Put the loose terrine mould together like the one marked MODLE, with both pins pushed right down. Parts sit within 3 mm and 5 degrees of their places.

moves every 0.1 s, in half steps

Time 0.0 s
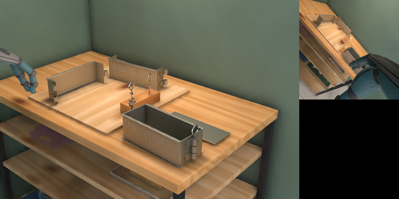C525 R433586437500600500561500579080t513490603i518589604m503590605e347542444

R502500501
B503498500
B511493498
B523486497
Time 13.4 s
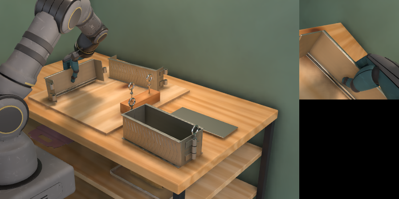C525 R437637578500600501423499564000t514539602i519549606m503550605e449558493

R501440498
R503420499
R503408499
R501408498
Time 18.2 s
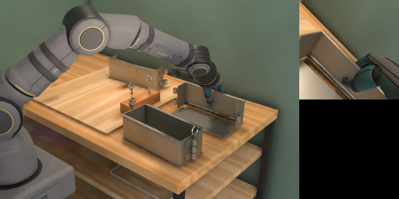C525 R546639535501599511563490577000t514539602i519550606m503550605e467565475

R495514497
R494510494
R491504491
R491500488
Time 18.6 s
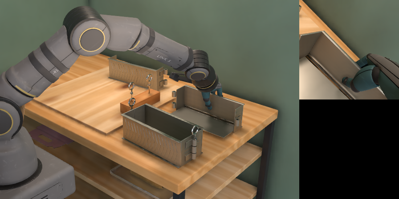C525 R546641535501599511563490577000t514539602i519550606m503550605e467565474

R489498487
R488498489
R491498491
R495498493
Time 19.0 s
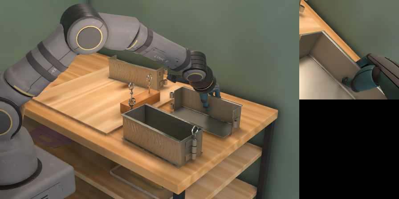C525 R544641533502599511563490577000t514540602i519550606m503550605e466564473

hold
hold
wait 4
R498500499
hold
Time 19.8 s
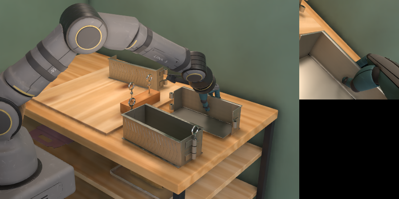C525 R543641532501599511563490577000t514540602i519550606m503550605e466563472

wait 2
R500500500t499500500i499494498m500498500
R500502500i500498499m500499500
Rt500500499i500501500m500501500
Rt500500499i500502500
Rt500499500i500502500m500502500
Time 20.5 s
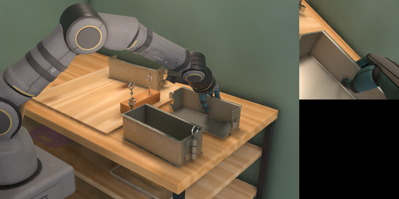C525 R543641532501599511563490577000t514538602i519551606m503551605e466563472

R501500503t500498500i500502500m500503500
R503500504t500493501i500505500m500505500
R505500507t500485502i500509500m500510500
R505498507t499483502i499510499m500511500
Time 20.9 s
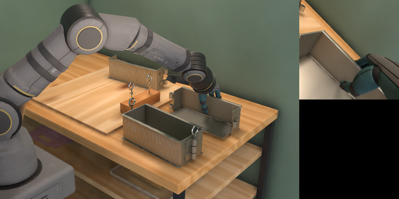C525 R544642533501599511563490577018t514528604i518558606m503559605e466564472

R508492507t499486501m500507500
R505464503m500502500
R501434503i500501500
R488410514501498498500t500498500
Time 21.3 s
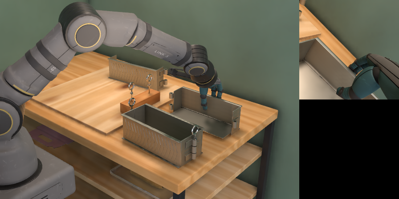C525 R544637533501599511563490577033t513517604i518563605m503563605e465563473

R469408531
R444430556501498498500t500499500
R420454579500498496500
R405474594500496496500
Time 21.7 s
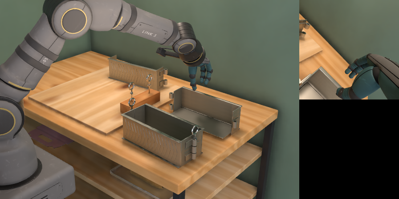C525 R535624543503599512561489578034t512516604i518563605m503563605e457556476

R397482599500496496500
R397486599500496496500
R396486600500496496500
R399488600500496496500
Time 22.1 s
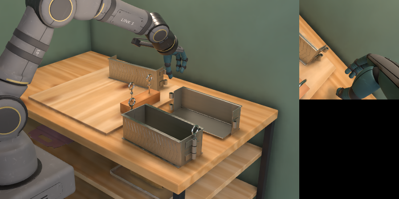C525 R520622557505599512560487579034t512516604i518563605m503563605e448552481

R398488601502496496500
R397490599502496496500
R396492600502496496500
R396494600500496496500
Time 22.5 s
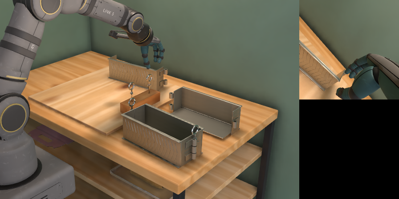C525 R503621574507599513558486580034t512516604i518563605m503563605e440551488

R400496598
R413504587
R430510569
R458512543
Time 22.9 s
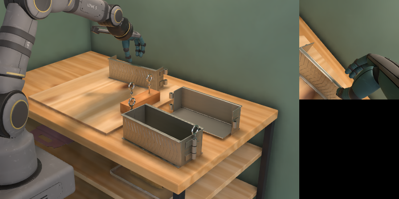C525 R487621590509599512557485581034t512516604i518563605m503563605e432553497

hold
hold
R500500500
hold
hold
